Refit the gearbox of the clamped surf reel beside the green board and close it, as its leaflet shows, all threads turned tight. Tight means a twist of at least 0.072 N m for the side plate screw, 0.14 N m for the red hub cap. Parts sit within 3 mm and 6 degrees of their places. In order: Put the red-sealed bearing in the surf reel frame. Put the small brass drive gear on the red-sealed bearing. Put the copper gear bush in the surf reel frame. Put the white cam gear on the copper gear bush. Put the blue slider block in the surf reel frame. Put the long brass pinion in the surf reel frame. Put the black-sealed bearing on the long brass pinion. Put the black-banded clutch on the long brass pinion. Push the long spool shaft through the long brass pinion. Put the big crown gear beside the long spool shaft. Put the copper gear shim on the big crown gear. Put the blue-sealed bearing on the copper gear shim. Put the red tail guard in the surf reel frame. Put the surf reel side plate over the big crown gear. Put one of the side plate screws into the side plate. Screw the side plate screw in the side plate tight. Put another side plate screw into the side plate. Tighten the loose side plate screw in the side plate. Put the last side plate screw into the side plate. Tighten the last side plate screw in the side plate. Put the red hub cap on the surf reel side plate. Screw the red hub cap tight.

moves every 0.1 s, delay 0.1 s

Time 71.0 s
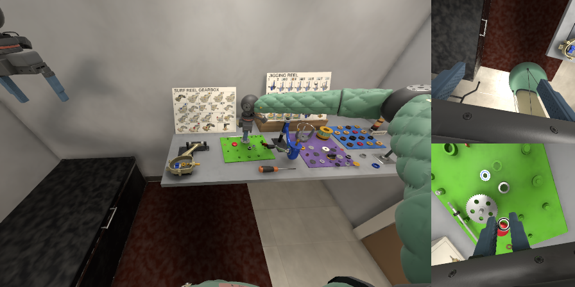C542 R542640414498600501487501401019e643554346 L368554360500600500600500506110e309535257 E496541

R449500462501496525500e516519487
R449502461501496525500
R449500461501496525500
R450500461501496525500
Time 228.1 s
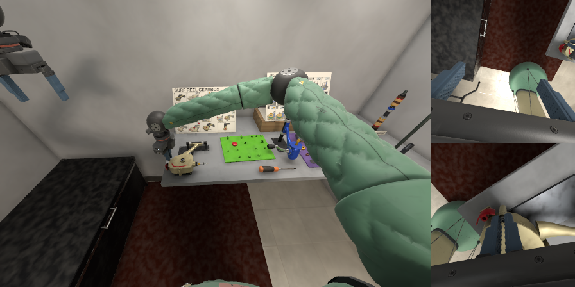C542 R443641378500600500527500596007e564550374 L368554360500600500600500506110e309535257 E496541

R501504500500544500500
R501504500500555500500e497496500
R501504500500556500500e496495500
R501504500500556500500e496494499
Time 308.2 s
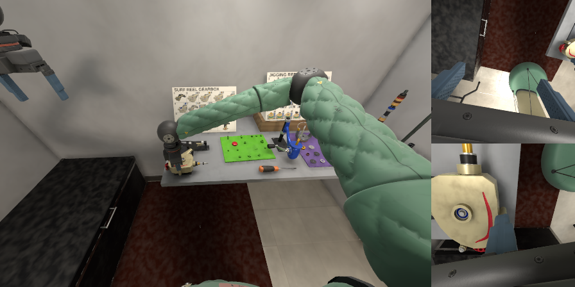C542 R458642361500600500520500402000e578550373 L368554360500600500600500506110e309535257 E496541

R501502501500556500500e498499500
R501502501500556500500
R500502501500556500500
R501502501500557500500
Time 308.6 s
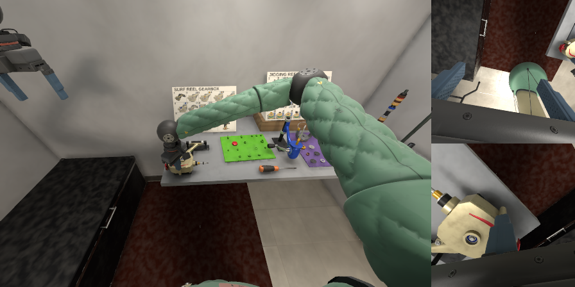C542 R458641361500600500444500417000e578550373 L368553360500600500600500506110e310535257 E496541

R501502501500556500500e499500501
R501502501500556500500
R501502501500556500500
R501504500500557500500e498502500
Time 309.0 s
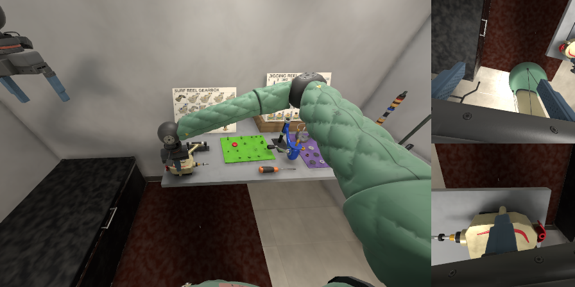C542 R458644361500600500401500483000e579554373 L369556360500600500600500506110e309535257 E496541

R501502501500556500500
R501502501499556500500
R500502501499556500500
R501502501500548500514e498499500
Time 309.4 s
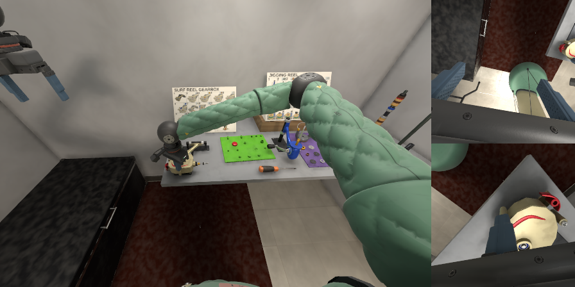C542 R458642361500600500420500560000e579554373 L368554360500600500600500506110e309535257 E496541

R501501501500528500500
R501500501
R501500501500501500500
hold
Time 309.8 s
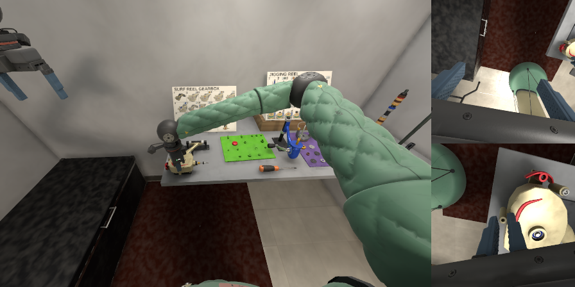C542 R458641361500600500453500589014e579553372 L368553360500600500600500506110e310535257 E496541

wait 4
R501501501
hold
hold
R500501501
hold
R501497501500499500500
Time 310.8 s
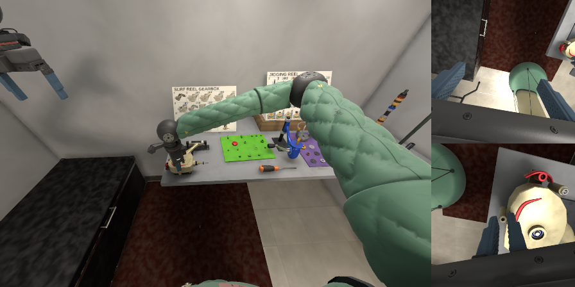C542 R458640361500600500453500589014e579553372 L368553360500600500600500506110e310535257 E496541

R501487501500496500500
R503478498500489500500
R509475490499476500500
R517479480500465500500
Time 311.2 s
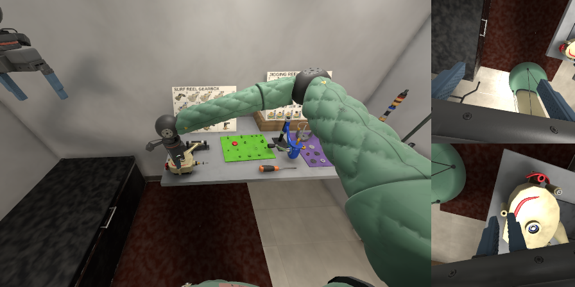C542 R459634360500600500444500583014e580550372 L368553360500600500600500506110e310535257 E496541

R525490468500459500500
R531500459500458500508e521493496
R535505456499457500500e520494495
R535507458499457500500e520496495
